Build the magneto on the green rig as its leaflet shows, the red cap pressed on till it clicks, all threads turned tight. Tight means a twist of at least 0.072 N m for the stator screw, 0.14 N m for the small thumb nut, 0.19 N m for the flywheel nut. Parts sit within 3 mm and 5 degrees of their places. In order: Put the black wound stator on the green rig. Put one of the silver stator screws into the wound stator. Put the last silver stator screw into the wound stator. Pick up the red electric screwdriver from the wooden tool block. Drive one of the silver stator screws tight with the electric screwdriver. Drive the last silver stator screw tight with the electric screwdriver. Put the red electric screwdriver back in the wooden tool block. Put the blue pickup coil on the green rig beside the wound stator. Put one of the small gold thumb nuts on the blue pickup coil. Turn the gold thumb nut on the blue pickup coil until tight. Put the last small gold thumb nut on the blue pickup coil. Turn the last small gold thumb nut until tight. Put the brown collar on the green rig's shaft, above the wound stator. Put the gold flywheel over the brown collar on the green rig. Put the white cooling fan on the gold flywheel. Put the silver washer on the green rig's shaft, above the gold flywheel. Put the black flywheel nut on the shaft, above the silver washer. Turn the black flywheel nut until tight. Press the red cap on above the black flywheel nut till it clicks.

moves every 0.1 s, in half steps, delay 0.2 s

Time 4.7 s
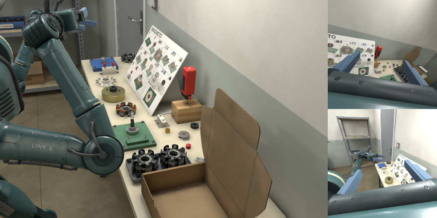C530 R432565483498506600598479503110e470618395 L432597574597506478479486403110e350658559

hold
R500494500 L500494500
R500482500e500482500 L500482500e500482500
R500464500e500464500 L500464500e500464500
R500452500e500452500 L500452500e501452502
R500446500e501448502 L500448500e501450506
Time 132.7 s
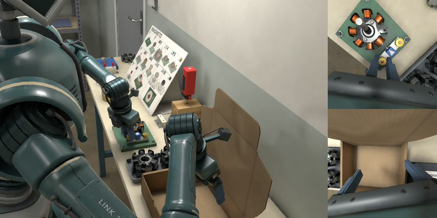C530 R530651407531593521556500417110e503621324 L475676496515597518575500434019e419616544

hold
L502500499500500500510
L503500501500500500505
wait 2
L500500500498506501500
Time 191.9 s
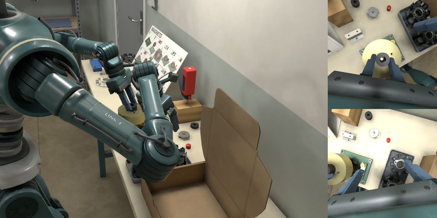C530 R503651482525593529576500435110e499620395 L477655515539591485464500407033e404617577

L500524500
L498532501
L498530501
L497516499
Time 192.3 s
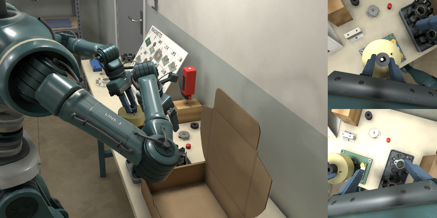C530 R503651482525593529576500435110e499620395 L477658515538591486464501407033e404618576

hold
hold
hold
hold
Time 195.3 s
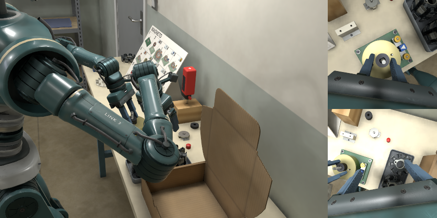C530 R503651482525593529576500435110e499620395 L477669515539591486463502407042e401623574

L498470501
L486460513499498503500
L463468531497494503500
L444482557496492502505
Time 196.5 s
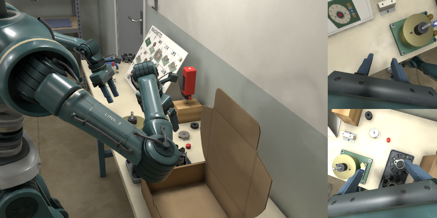C530 R503651482525593529576500435110e499620395 L455664549540591489475500403047e365611588

L475516622503488501500e459470501
L473514623502488499500
L470514622500488500500
L465514620500488500500
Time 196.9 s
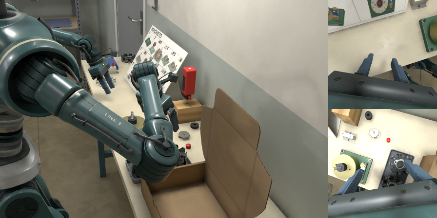C530 R503651482525593529576500435110e499621395 L449667576541591493484500401047e353604588

L462516617500488500500
L460514613502488499500
L457512606502488499500
L458510595500490500500
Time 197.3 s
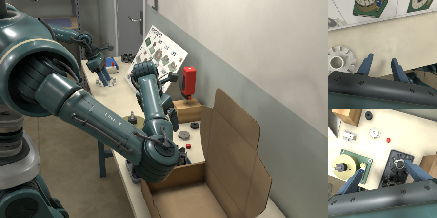C530 R503651482525593529576500435110e499621395 L441670602542591497493499400047e348601587

L466508582500492500500
L474506566502492499500
L480504550502494499500
L488502533502496499500
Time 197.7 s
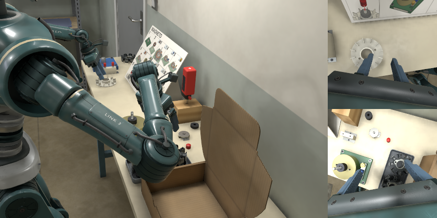C530 R503651482525593529576500435110e499621395 L433672623542591500501500400047e347602587

L496502515
hold
hold
L508514503
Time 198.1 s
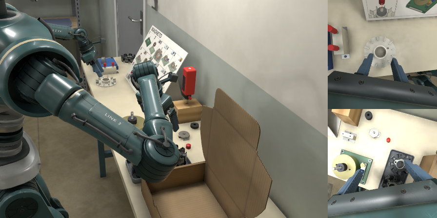C530 R503651482525593529576500435110e499621395 L430673630543590502504500400047e348602587

L517528508499502503500
L519534509
L517532508
L511528504
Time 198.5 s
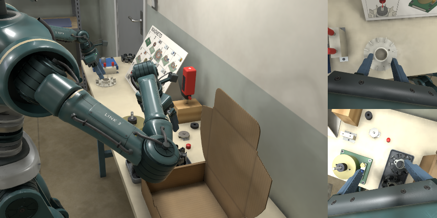C530 R503651482525593529576500435110e499621395 L432677631542591501503500400047e351604587

L507522501
L503512501500500500500
hold
hold
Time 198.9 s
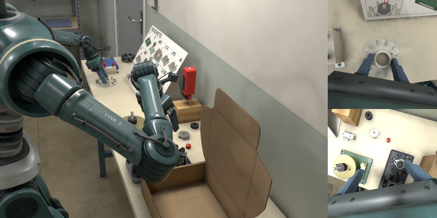C530 R503651482525593529576500435110e499621395 L435682632542591501503500400047e356608587

L499500498500500500482
hold
L500500500
hold
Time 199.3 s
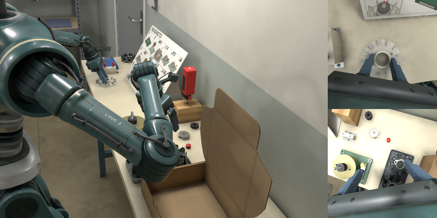C530 R503651482525593529576500435110e499621395 L435682632542591501503500400041e356608587

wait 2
L501480497500502500500
L505464491
L513462466500506500500
L524472435500510500500
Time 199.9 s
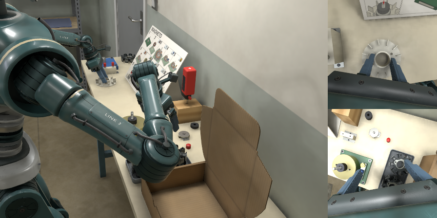C530 R503651482525593529576500435110e499621395 L435681632542591501502500400040e355608587

L533484407500512500500e485482500
L540492391500512500500
L546496380499512498500
L546496375499512498500
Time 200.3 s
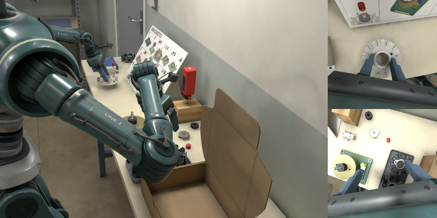C530 R503651482525593529576500435110e499620395 L439675619541591499496500400040e352604588

L545492373498512501500
L545488373498510501500
L546478375500510500500
L545466378500512500500
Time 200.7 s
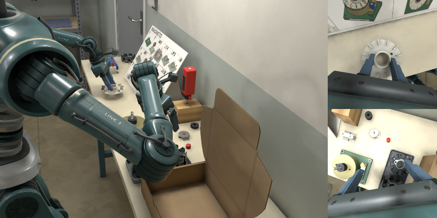C530 R503651482525593528576500435110e499620395 L449674593541591495487500401040e354605588

L545454382497512499500e556508504
L544448385497510499500
L542442386497510499500
L542440386497510499500
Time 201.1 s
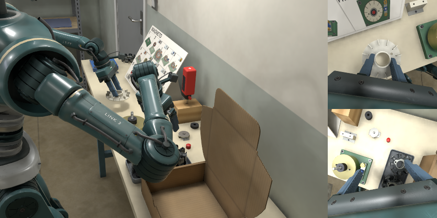C530 R503651482525593528576500435110e499620395 L458667566541591491479500402040e363608588

L543442388497512499500
L544450385499512498500
L541470384499510498500
L539492389500508500500
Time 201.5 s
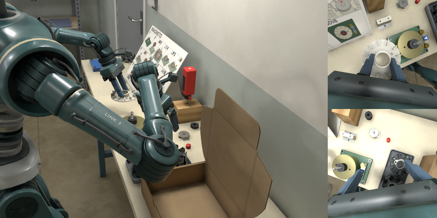C530 R503651482525593529576500435110e499620395 L467654542541590487472499404040e380610587

L531522412503508501500e577518462
L521546438503506501500e549522468
L508554468
L500546489
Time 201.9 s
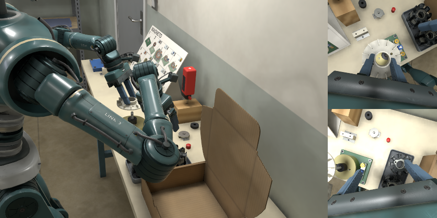C530 R503651482525593529576500435110e499620395 L476652519540591485465500406040e401614579

L498528501
hold
hold
hold
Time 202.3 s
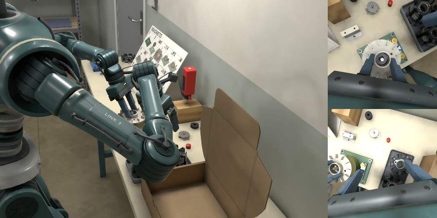C530 R503651482525593529576500435110e499620395 L477662515540591485464500407040e402618576

L500502500
L500506500501500502500
L499510498
L499512498
L500512500
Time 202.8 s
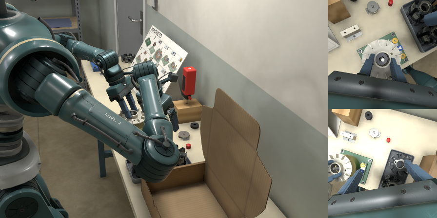C530 R503651482525593529576500435110e499620395 L477662515539591485464500407040e402618576

L501512502
L500500500500500500500
hold
L501500502
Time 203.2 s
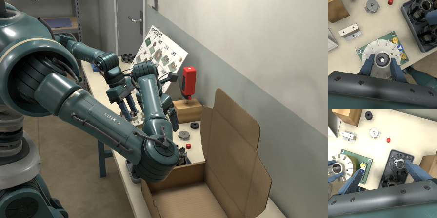C530 R503651482525593529576500435110e499620395 L477664514539591485464500407040e402619576

hold
hold
hold
hold
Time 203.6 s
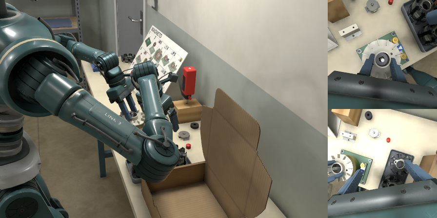C530 R503651482525593529576500435110e499620395 L477664515539591485464500407040e402619576

L498502501501500502500
L498508501
L500510500
L500512500
L500510500
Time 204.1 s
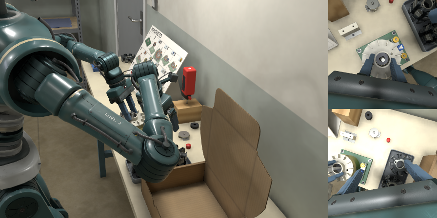C530 R503651482525593529576500435110e499620395 L476665515538591486464500407040e402619576

L500510500
L500512500
L498512501
L498508501
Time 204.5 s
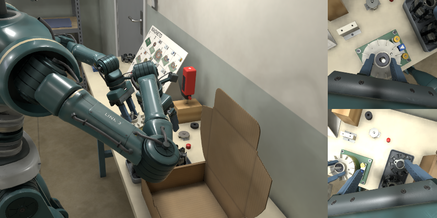C530 R503651482525593529576500435110e499620395 L477667515538591486464500407040e402620576

L500506500
L500508500
L500510500
L500512500
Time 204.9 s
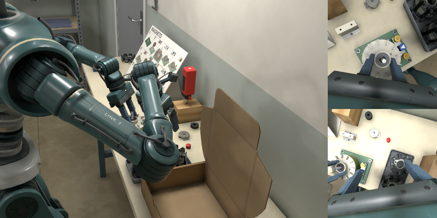C530 R503651482525593529576500435110e499620395 L476668515539591485464500407040e401621575

L500500500500500500500
L500500500501500502500
hold
hold
hold
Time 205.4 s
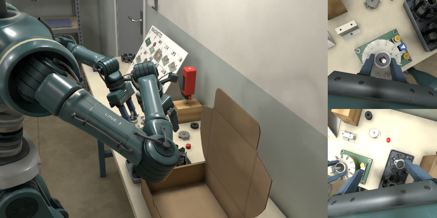C530 R503651482525593529576500435110e499620395 L476668515538591485464500407040e401621575

hold
R512514519 L500500500501500502510
R526530539502500499460 L500498500501500502507
R537544556504500498460 L498482501500496500500
R543552564503500497460 L492464506500492500500
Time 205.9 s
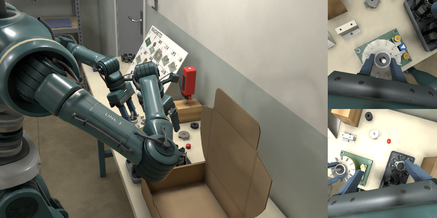C530 R505653485525593529576500435109e499621396 L476668515538592486464500407045e402621575

R549558572503500497460 L469462520501480502500
R551560578503500497466 L450468539499466503500
R546554571 L441470569499456503500
R539546559503500497500 L442468593501454502500
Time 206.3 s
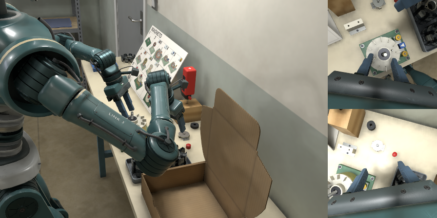C530 R515664499526592530576500435074e499626407 L472662518538592490474500403047e401619577

R533536547 L452468604502454504500
R524526535 L459470605502456504500
R512514519 L465474596501460502500
L467478580501468502500
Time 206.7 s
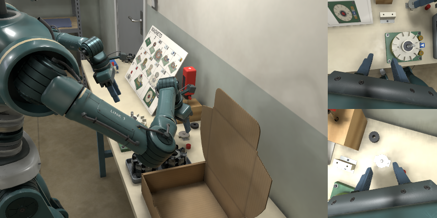C530 R523674511527591531576500435053e498630419 L461655538538592503508500400047e386615584

R502500499 L474482560501476502500e459474511
L482488545501482502500e471478508
L492494526500490500500
L498498510500496500500
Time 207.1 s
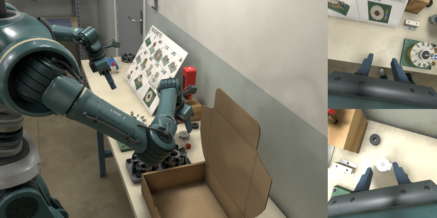C530 R524675513527591532576500435053e497630421 L454650553536593511530500405047e373609588

L500500500
hold
R501504502
R505518507502502499500
